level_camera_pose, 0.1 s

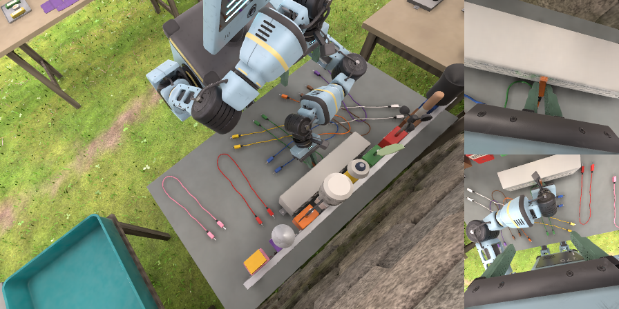R 110 539 490, 0 100 0, -78 0 -62, 110. L 181 919 346, 32 87 -39, -78 0 -63, 13. Base. Camera 972, -14 90 40, 99 16 0
R528635373500600500422500438110 L545730336532587461422500437013 B500500500

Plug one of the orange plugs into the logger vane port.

R527635373 L545730336532586461422501437026
